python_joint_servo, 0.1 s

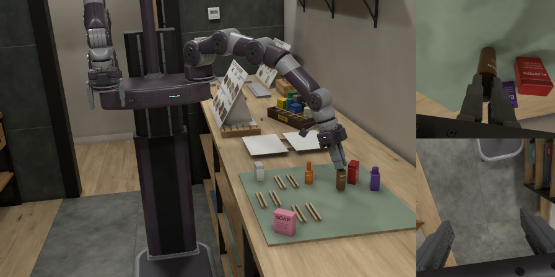R joints -5 -14 31 122 0 41 5, 308 -165 316, 0 0 -100, 0 100 0, 94. L joints 37 72 15 42 -4 31 9, 556 575 103, 26 24 -93, -69 73 0, 14. Torso joints 863. Base. Camera 1823 11 705, -93 10 -34, 13 99 -7
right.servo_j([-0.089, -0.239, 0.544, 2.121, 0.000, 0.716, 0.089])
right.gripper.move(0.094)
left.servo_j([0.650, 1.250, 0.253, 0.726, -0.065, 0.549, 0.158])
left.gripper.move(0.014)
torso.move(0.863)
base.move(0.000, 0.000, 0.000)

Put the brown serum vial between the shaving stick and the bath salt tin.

right.servo_j([-0.089, -0.242, 0.544, 2.124, 0.000, 0.716, 0.088])
left.servo_j([0.680, 1.089, 0.325, 0.857, -0.066, 0.509, 0.157])
left.gripper.move(0.009)
